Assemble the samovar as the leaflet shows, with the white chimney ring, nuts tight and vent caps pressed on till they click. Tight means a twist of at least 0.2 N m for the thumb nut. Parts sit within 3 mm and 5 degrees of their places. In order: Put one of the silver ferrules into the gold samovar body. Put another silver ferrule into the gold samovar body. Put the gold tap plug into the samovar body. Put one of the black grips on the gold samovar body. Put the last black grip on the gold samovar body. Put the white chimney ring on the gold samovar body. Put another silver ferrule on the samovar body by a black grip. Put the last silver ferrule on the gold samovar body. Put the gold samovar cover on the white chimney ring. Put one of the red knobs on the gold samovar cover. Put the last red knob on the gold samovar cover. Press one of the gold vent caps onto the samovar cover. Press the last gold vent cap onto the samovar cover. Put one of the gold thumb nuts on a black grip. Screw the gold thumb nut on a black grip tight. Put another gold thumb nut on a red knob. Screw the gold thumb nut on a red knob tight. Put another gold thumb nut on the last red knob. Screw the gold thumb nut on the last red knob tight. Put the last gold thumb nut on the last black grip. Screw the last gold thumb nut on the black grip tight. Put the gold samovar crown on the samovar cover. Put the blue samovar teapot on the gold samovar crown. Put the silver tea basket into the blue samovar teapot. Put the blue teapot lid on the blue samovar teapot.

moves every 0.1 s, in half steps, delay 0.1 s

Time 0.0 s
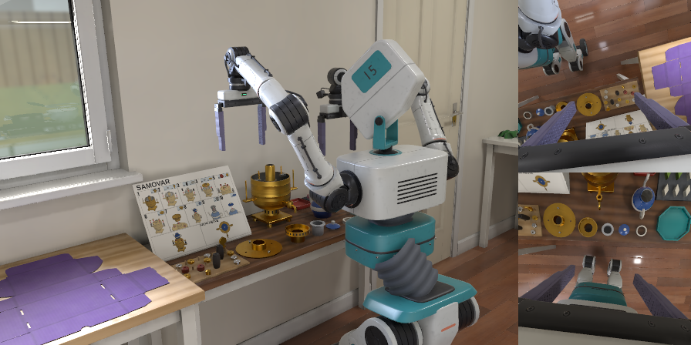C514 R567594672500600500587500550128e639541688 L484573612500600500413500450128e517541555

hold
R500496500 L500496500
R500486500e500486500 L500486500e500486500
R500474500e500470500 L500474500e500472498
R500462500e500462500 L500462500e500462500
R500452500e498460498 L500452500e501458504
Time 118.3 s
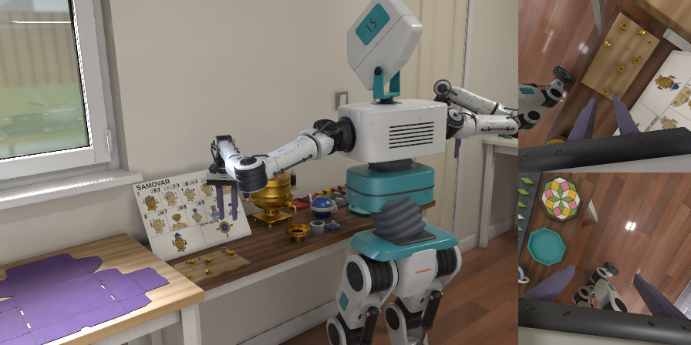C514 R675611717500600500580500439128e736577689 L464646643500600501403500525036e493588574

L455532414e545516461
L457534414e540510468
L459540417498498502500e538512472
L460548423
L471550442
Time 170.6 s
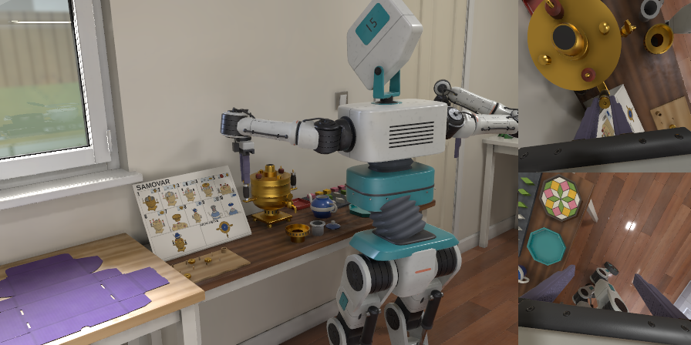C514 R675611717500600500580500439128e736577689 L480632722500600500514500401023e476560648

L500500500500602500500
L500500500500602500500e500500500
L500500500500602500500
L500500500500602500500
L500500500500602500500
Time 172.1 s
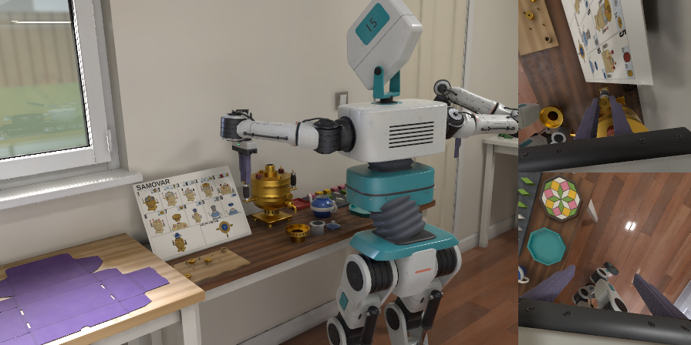C514 R675611717500600500580500439128e736577689 L481633722500600500466500594023e475563647

L500498500500602500500
L500498500500602500500e500498502
L500498500500602500500
L500498500500602500500
L500498500500602500500
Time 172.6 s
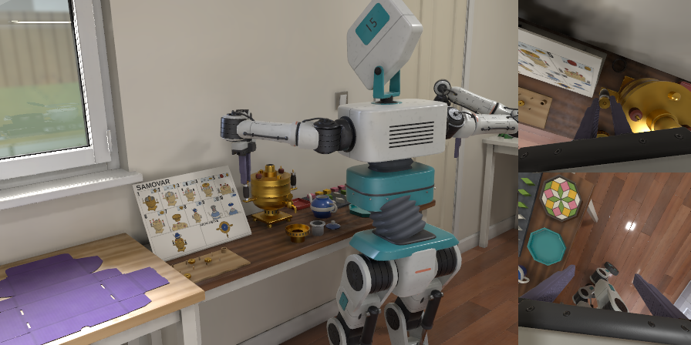C514 R675611717500600500580500439128e736577689 L481633722500600500560500580023e475564647

L500498500500602500500e500500502
L500498500500578500500
L500498500500538500500
hold
hold
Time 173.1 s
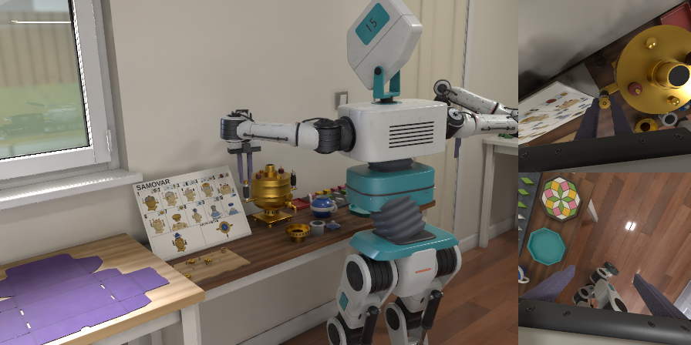C514 R675611717500600500580500439128e736577689 L480633722500600500596500527023e475564647

L500498500500500500511
hold
hold
hold
L500502500498492500500
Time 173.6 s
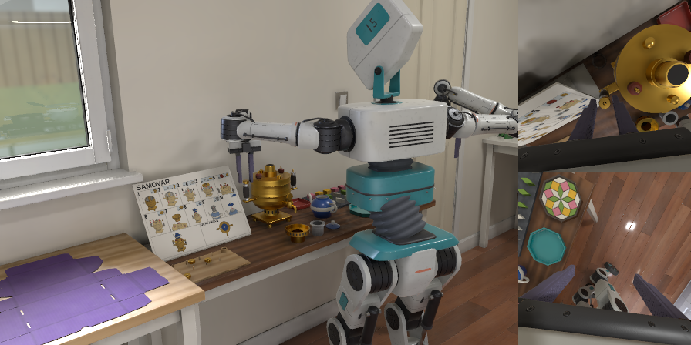C514 R675611717500600500580500439128e736577689 L480632722500600500596500527034e475564647

L500502500498456500500
L500500500500418500500e500496502
L500500498500400500500
L500500498500398500500
L500500500500398500500e502492500
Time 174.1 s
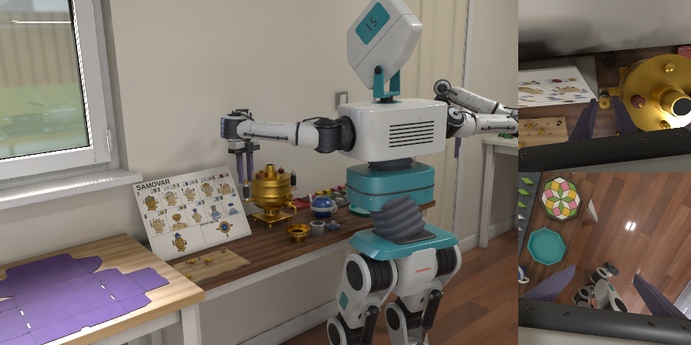C514 R675611717500600500580500439128e736577689 L480632722500600500562500578034e475564648

L500500500500398500500
L500498502500398500500
L500500500500398500500
L500502500500398500500
L500500500500398500500e500492500
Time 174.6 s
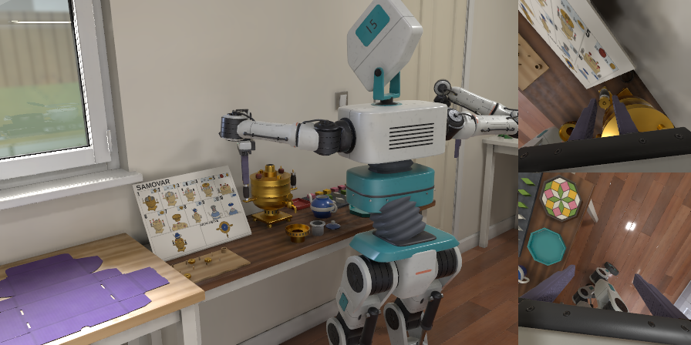C514 R675611717500600500580501439128e736577690 L480632722500600500469500595034e475563647

L500500500500398500500
L500500500500398500500
L500500500498398500500
L500498500498398500500e502492502
L500500500500398500500
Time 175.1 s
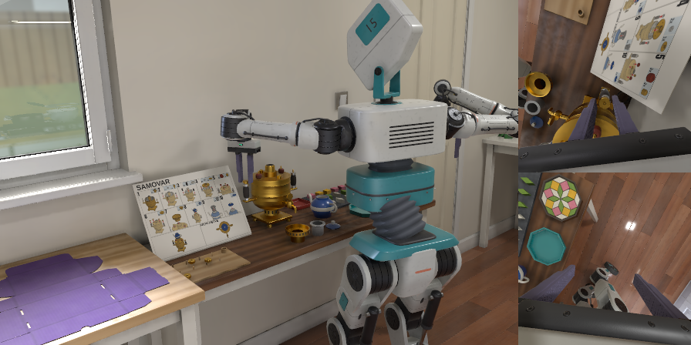C514 R675611717500600500580500439128e736577689 L480632722500600500407500537034e475562648

L500500500500398500500
L500500500500398500500
L500500500500400500500e500496500
L500500498500400500500
L500500500500398500500
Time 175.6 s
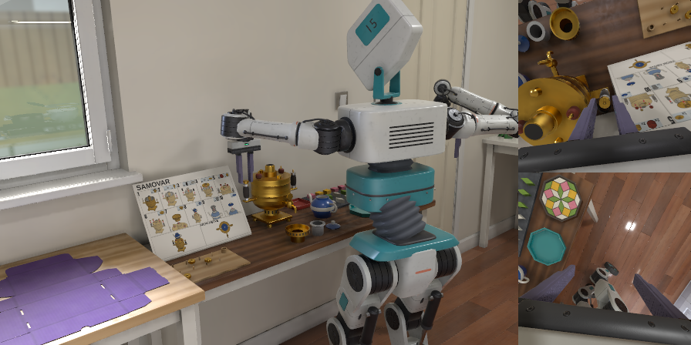C514 R675611717500600500580500439128e736577689 L480632722500600500423500436034e476561648

L500502500500398500500e500496500
L500500500500398500500
L502498500500398500500
L500500500500398500500e502492500
L500500502500398500500
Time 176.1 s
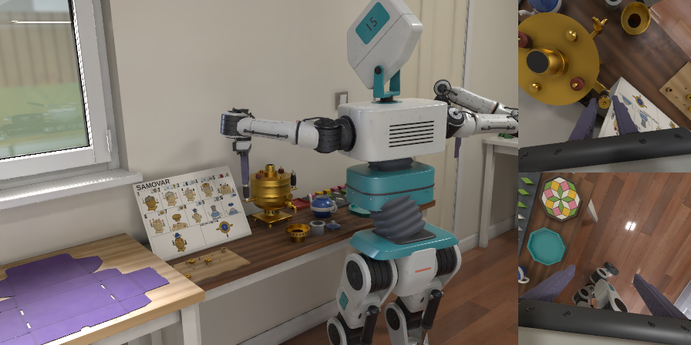C514 R675611717500600500580500439128e736577689 L481632722500600499511499401034e476560648

L500498502500398500500
L500500500500398500500
L500502498500406500500
L500500498500442500500
L500500500500480502500
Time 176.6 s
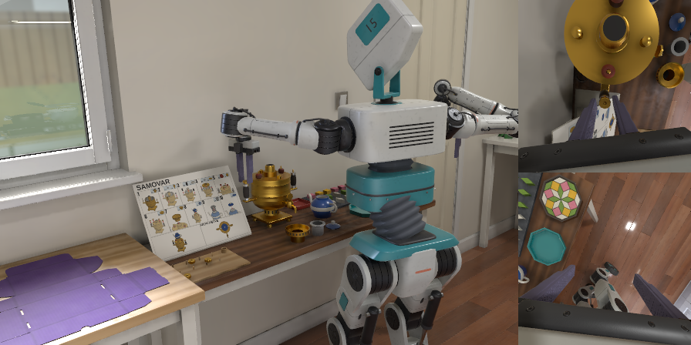C514 R675611717500600500580500439128e736577689 L480632722500600499583499444034e476560648

hold
hold
L500500500500500500466
hold
hold
hold
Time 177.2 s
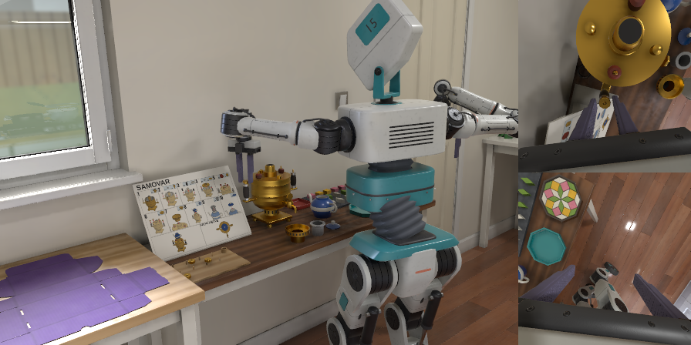C514 R675611717500600500580500439128e736577689 L480632722500600500588500452034e476560648

hold
hold
L500500500500508500500e500496498
L500500500500548500500e500496498
L500500500500588498500
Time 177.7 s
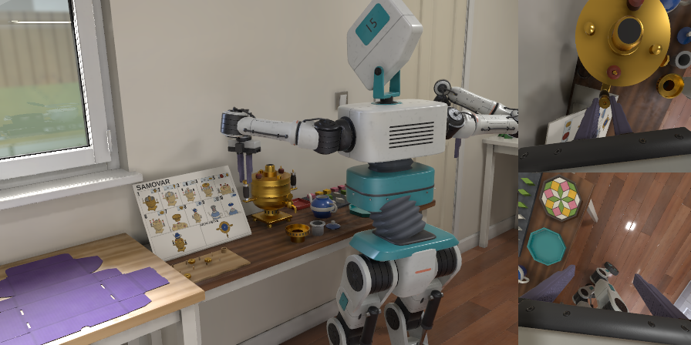C514 R675611717500600500580500439128e736577689 L480632722500600500586500450023e476560648

L500500500500604498500
L500500500500608498500e500502498
L500500500500608498500
L500500500500608500500
L500500500500608500500e500500500
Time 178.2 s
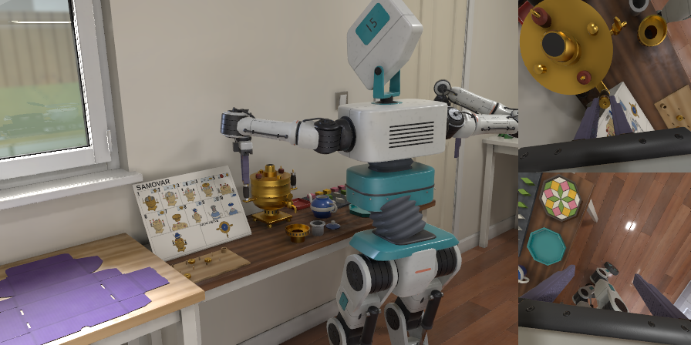C514 R675611717500600500580500439128e736577689 L480632722500600500499500400023e476561648

L500500500500608500500
L500500500500608500500
L500500500500608500500e500502500
L500500500500608500500
L500500500500608500500
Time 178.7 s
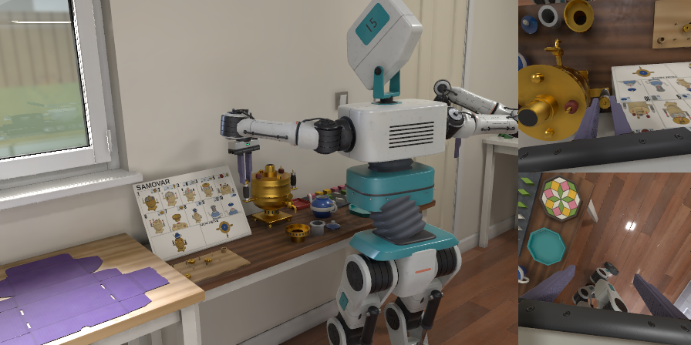C514 R675611717500600500580500439128e736577689 L480632722500600500419500442023e476561647

L500500500500608500500e500500502
L500500500500608500500
L500500500500608500500
L500500500500608500500e500500502
L500500500500608500500
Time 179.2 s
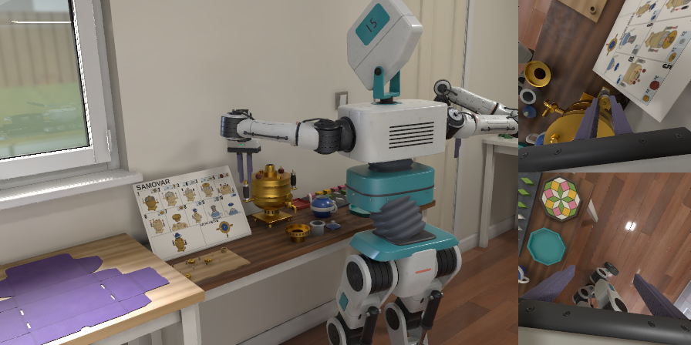C514 R675611717500600500580500439128e736577689 L480633722500600500413500550023e475562648

L500500500500608500500
L500500500500610500500
L500500500500610500500e500498500
L500500500500610500500
L500500500500604500500
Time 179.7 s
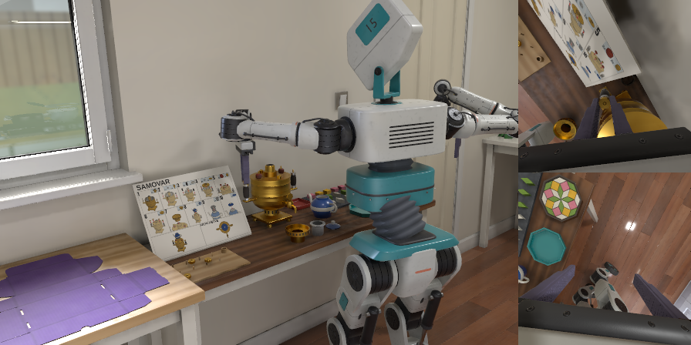C514 R675611717500600500580500439128e736577689 L480633722500600500497500600024e475563648

L500500500500566500500
L500502500500524500500
L500502500500506500500
hold
L500500500500502500511
